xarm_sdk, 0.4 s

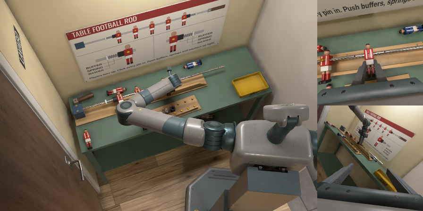R 344 -101 114, 60 79 -12, 73 -48 48, 128. L 534 477 78, 36 17 -92, 42 -91 0, 27. Base. Camera -482 414 1791, 46 5 -89, 10 -100 -1
right.set_servo_cartesian([344.1, -101.2, 113.8, 104.0, -60.5, 130.7])
right.set_gripper_position(850)
left.set_servo_cartesian([534.4, 476.8, 78.0, 179.8, -23.5, 24.9])
left.set_gripper_position(183)
base.move(0.0, 0.0, 0.0)

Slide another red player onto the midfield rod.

right.set_servo_cartesian([344.5, -101.4, 113.5, 104.1, -60.5, 130.6])
left.set_servo_cartesian([511.7, 525.3, 78.3, 180.1, -23.6, 24.9])
left.set_gripper_position(119)
